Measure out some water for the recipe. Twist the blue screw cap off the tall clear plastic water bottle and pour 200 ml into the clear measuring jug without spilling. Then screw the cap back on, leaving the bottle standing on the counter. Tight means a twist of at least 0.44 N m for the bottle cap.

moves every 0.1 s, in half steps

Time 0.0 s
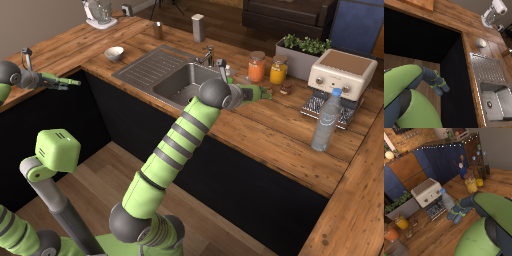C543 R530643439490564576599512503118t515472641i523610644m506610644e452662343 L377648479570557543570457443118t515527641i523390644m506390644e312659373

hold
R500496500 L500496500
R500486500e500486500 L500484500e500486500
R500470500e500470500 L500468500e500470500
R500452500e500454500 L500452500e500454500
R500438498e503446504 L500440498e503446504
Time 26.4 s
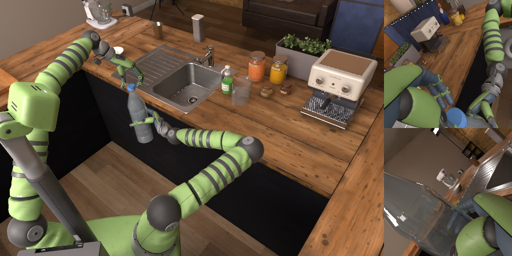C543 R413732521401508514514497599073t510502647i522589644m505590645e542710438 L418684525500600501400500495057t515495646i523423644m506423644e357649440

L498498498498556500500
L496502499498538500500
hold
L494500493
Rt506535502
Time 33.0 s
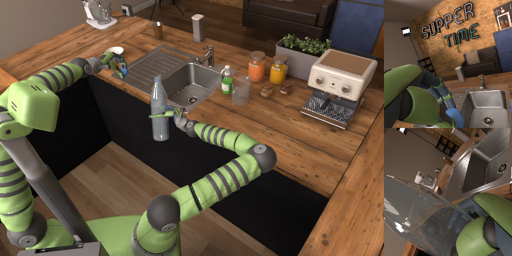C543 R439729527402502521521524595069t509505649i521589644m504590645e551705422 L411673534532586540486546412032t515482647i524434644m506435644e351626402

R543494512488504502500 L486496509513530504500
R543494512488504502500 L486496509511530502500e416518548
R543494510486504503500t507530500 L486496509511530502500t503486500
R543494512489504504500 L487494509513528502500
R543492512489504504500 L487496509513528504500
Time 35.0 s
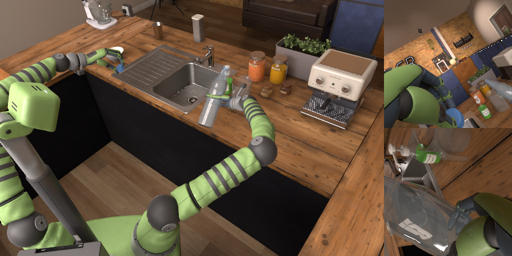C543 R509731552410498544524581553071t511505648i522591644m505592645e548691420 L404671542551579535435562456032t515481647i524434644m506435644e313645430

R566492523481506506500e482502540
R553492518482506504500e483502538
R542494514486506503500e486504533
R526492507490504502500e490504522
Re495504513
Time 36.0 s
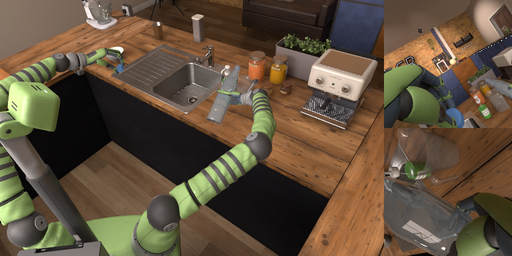C543 R524731558412500548522589541071t511505648i523591644m505592645e546693426 L404671542551579535435562455032t515481647i524434644m506435644e313645430

R504508497483500507500
R508512498479500508500
R513506502479500508500
R511498502479500508500
R508492500479500508500e489522529
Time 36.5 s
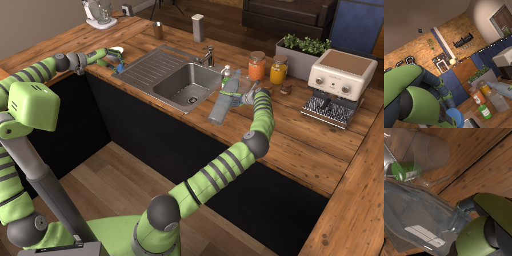C543 R526734559412500548517594530071t511506648i523591644m505592645e544695430 L404671542551579535435562455032t515481647i524434644m506435644e313645430

R504484497481500508500e492520522
R501480496483500507500t505532500i498467494e491514518
R499476494485500507500
R495476495485500507500
R495478495485500507500
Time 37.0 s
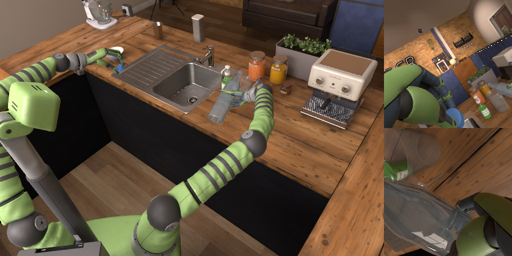C543 R527732559412500548511597520072t510506648i524593644m506594645e543697433 L404671542551579535435562456032t515481647i524434644m506435644e313645429

R495478497485500507500 Lt502486500
R497480496487500505500
R497480496487500505500e490512520
R497480496489500504500
R498482498489500504500
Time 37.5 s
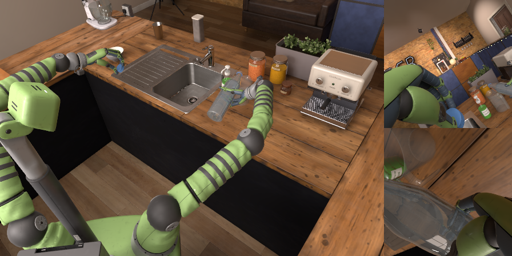C543 R527728558412500548506599511072t510506648i524593644m506594645e541698436 L404671542551579535435562455032t516482647i524434644m506435644e313645429

hold
hold
hold
hold
hold
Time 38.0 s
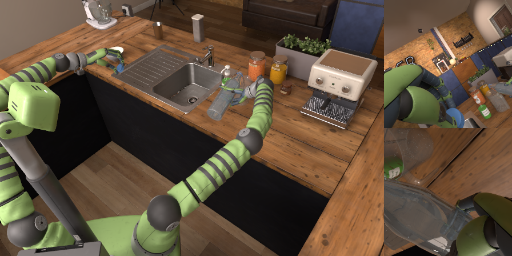C543 R527728559412500548505600508072t510506648i524593644m506594645e540698437 L404671542551579535435562455032t516482647i524434644m506435644e313645429

hold
hold
hold
hold
hold
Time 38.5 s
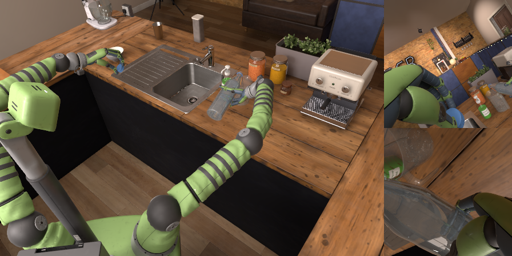C543 R527728559412500548505600508072t510506648i524593644m506594645e540698437 L404671542551579535435562455032t516482647i524434644m506435644e313645429

hold
hold
hold
hold
hold
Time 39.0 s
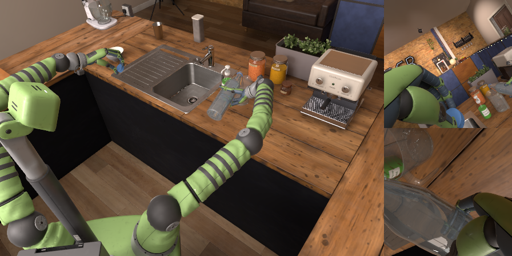C543 R527728559412500548505600508072t510506648i524593644m506594645e540698437 L404671542551579535435562455032t516482647i524434644m506435644e313645429

hold
hold
hold
hold
hold
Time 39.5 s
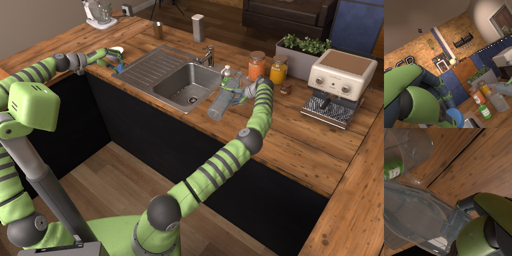C543 R527728559412500548505600508072t510506648i524593644m506594645e540698437 L404671542551579535435562455032t516482647i524434644m506435644e313645430

hold
hold
R497490496496500501500
R497486496494500501500
R497486496493500504500
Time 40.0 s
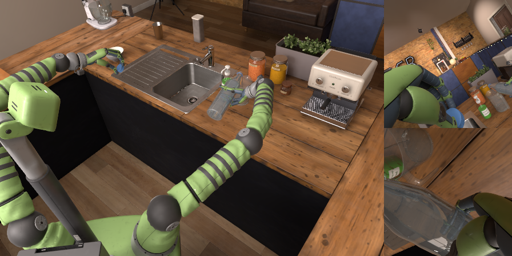C543 R527727559412500548504600508072t510506648i524593644m506594645e540698438 L404671542551579535435562455032t516482647i524434644m506435644e313645429

R497486496492500502500
R497488496494500501500
hold
hold
hold
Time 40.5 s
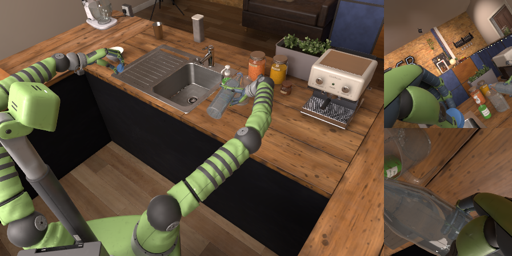C543 R527726559412500548503600505072t510506648i524593644m506594645e539698439 L404671542551579535435562455032t516482647i524434644m506435644e313645429

hold
hold
hold
hold
hold
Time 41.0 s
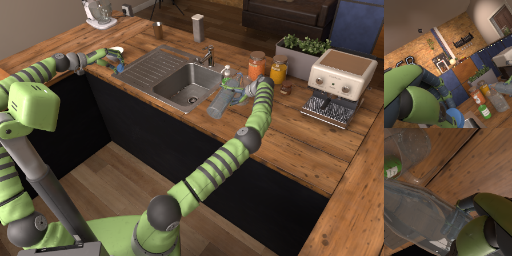C543 R527726559412500548503600505072t511506648i524593644m506594645e539698439 L404671542551579535435562455032t516482647i524434644m506435644e313645429

hold
hold
hold
hold
R495506497509500494500
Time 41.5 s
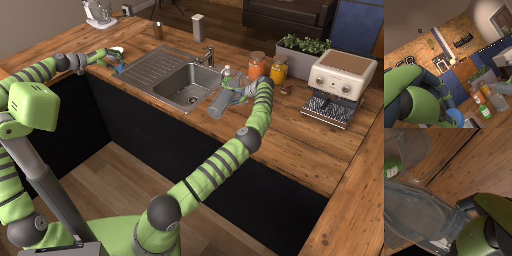C543 R527726559412500548503600505072t511506648i524593644m506594645e539698439 L404671542551579535435562455032t516482647i524434644m506435644e313645430

R495518495518500488500
R497530495527500482500
R499528496529500482500
R500524500527500482500
R500522502524500485500
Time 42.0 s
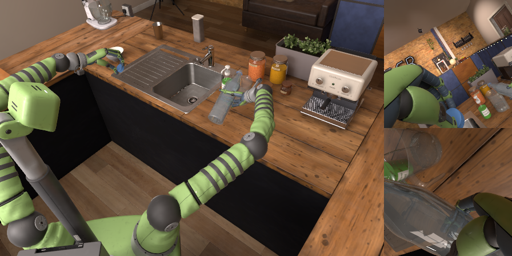C543 R527733559412500548513596523072t509506648i524593644m506594645e544700432 L404671542551579535435562456032t516482647i524434644m506435644e313645430

R498512502516500491500
R498504498507500494500
hold
hold
R497492496
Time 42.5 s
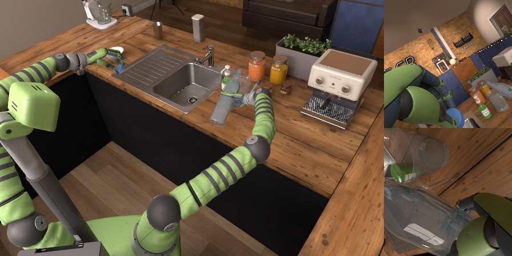C543 R527735559412500548517593531072t509506648i524593644m506594645e546701430 L404671542551579535435562455032t516482647i524434644m506435644e313645430

hold
hold
hold
hold
hold
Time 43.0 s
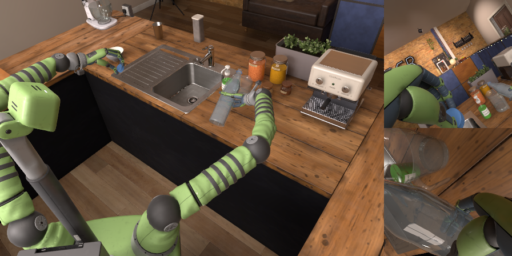C543 R527735559412500548517594531072t509506648i524593644m506594645e546701430 L404671542551579535435562456032t516482647i524434644m506435644e313645430

hold
hold
hold
hold
R474488485500498500500 L500498492496490499500
